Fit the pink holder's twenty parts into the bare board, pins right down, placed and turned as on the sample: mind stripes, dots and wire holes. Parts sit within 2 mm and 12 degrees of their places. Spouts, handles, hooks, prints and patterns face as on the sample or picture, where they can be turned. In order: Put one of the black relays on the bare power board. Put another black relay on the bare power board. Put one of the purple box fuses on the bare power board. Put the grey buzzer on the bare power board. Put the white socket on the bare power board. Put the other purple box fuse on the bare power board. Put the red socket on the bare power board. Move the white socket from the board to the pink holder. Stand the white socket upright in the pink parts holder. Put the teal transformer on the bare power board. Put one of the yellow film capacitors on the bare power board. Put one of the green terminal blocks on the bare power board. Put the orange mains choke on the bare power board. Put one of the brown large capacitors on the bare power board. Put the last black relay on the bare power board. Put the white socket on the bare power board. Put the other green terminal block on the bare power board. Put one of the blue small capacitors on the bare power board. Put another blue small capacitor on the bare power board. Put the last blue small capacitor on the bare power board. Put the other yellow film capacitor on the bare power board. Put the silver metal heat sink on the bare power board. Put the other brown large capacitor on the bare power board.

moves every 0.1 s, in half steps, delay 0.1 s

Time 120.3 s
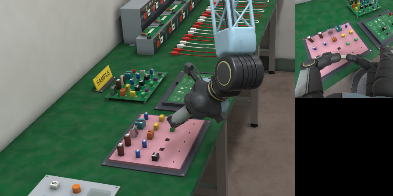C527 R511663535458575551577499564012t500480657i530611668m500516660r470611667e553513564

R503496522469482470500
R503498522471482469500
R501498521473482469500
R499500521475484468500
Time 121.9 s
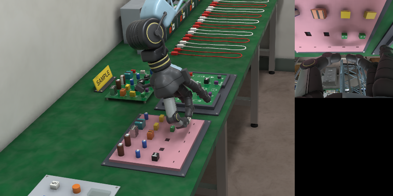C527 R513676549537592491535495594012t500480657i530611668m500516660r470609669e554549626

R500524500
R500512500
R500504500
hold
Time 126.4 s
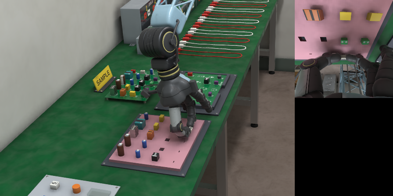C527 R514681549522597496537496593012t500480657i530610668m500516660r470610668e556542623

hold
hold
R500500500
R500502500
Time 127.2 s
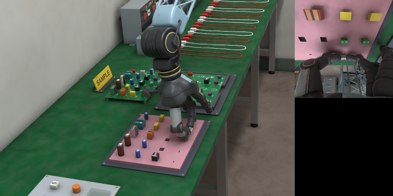C527 R513682549522597496537496593012t500480657i530610668m500516660r470610668e555543623

R500504500
hold
hold
hold
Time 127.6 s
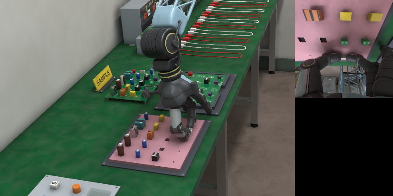C527 R513682549522597496537496593012t500480657i530610668m500516660r470610668e555543623

hold
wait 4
R500490500
R500482500
R500486500
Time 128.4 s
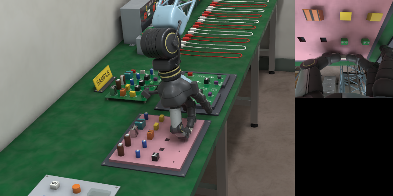C527 R513681549522597496537496593012t500480657i530610668m500516660r470610668e556542623

R500496500501500502500
R500500500504500507500
R502498499509498514500
R503498497510498518500
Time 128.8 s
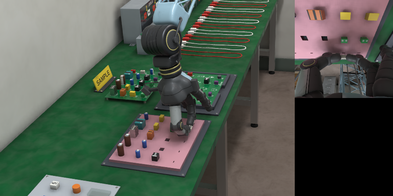C527 R513680549519598498537495593012t500480657i530610668m500516660r470610668e557538621

R503498497510500518500
R502498499510500518500
R502498499511498520500
R503500497511498520500
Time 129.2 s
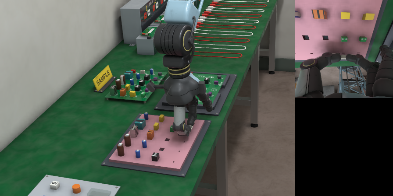C527 R513680549506600505537493593012t500480657i530610668m500516660r470610668e558530613

R503500497512500517500
R501498497512500517500
R502498499511498520500
R504498499511498520500
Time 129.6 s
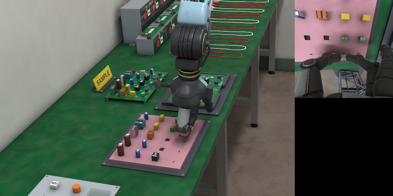C527 R513680549495599512537490592012t500480657i530610668m500516660r470610668e558524606

R504500499512500517500
R501502497512500517500
R502502499512498517500
R502498499511498520500
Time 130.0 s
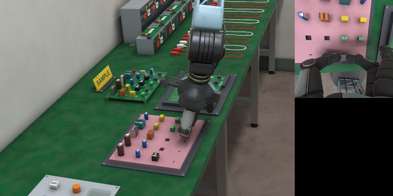C527 R514680549480596521538488592012t500480657i530610668m500516660r470610668e556520595

R503500497511500520500
R503500497511500520500
R501502497512498517500
R502500499512498517500
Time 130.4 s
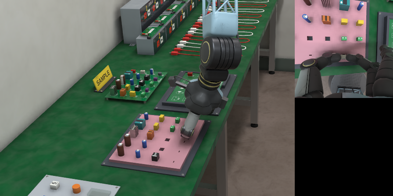C527 R514680549467590528539486591012t500480657i530610668m500516660r470610668e552521590

R502500499510500518500
R501500497506500513500
hold
R500500500
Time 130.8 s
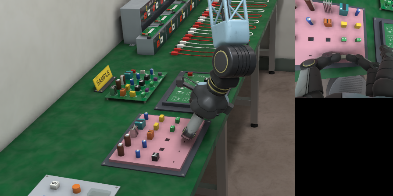C527 R514680548458585533540485591012t500480657i530610668m500516660r470610668e549523587

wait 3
R500500500
R500502500
R500504500
R500504500
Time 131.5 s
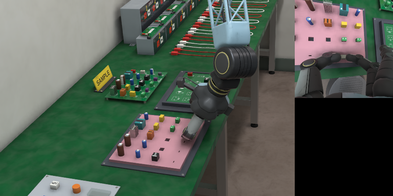C527 R514681548458585533540485590012t500480657i530610668m500516660r470610668e548524587

hold
R500502500
R500504500
hold
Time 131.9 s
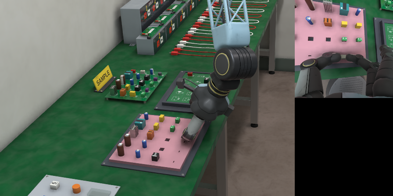C527 R514681548458585533540485590012t500480657i530610668m500516660r470610668e548524587

R501504502
hold
hold
hold
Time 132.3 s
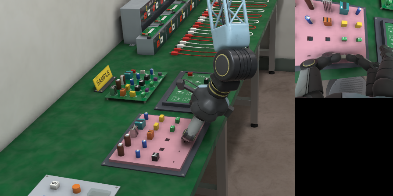C527 R514682548458585533540485590012t500480657i530610668m500516660r470610668e547525587

R500500500
hold
hold
hold
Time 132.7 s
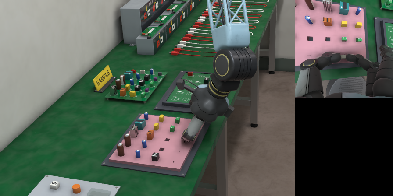C527 R514682548458585533540485590012t500480657i530610668m500516660r470610668e547525587

hold
R500488500
R500478500
R502482499
R500494500501500502500
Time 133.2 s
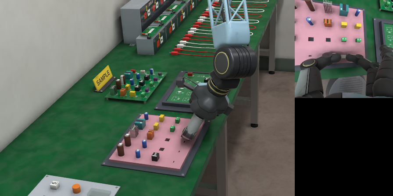C527 R514680548458585533540485590012t500480657i530610668m500516660r470610668e549522587

R498500501502500508500
R500500500504498513500
R502500499506496517500
R500502500508498518500
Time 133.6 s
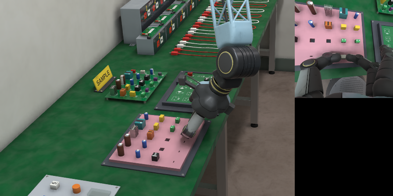C527 R514679548453581534540485591012t500480657i530610668m500516660r470610668e547524585

R500502500508498518500
R500502500508498518500
R500500500506498519500
R500502500506498519500
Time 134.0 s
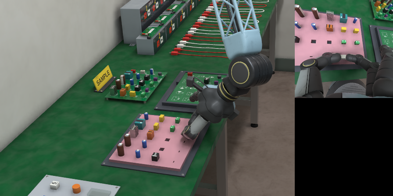C527 R513679549442572537540486590012t500480657i530610668m500516660r470610668e541530581

R499502498508496518500
R498504501508498516500
R497502499504500511500
R498500501502500506500
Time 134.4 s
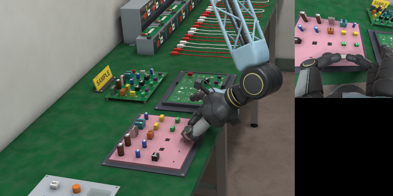C527 R513679549434564539540487591012t500480657i530610668m500516660r470610668e536536578

hold
R500500500
hold
hold
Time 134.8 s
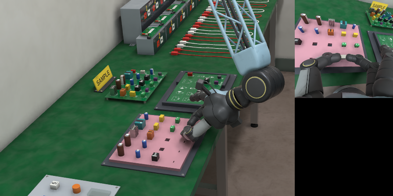C527 R513679549432562539540487591012t500480657i530610668m500516660r470610668e535537577

R500498500499500496500
R501500502497500490500
R501500504491502478500
R499500504484502465500
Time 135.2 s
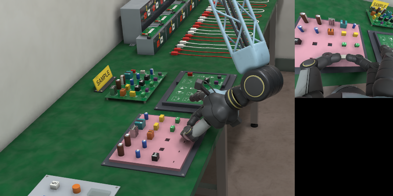C527 R513679549435566538540486591012t500480657i530610668m500516660r470610668e538533580

R499498504479502456500e580426558
R499498504476502453500
R497498505476502453500
R497498503477502455500e552462538
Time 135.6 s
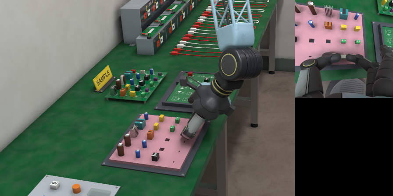C527 R513680549459586529538487592012t500480657i530610668m500516660r470610668e553520589

R496500501478502459500e533496561
R494502502479502461500t500502500m500496498e517532591
R495504504479502461500e509562611
R497504503477502457500e502576609
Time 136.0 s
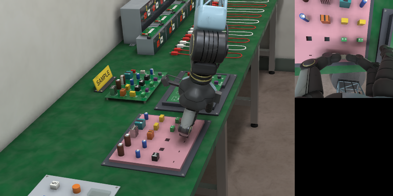C527 R513680549486598516536490593012t500480658i530610668m500515660r470610668e558524605

R497504505477502455500
R497504503476502453500
R497506503476502453500
R497506503479502454500
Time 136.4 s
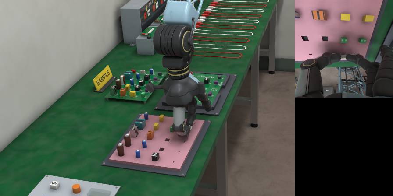C527 R513681550518598500535493593012t500480658i530610668m500515660r470610668e555542622

R499504503485502467500
R500504500492502482500
R502502499496500493500
hold
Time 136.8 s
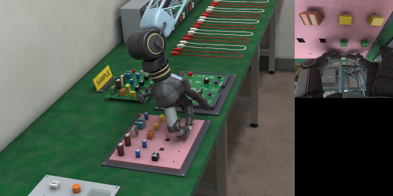C527 R513681550537593491535495594012t500480658i530610668m500515660r470610668e553552627

hold
hold
hold
R500500500503500501500
R502500499504500507500
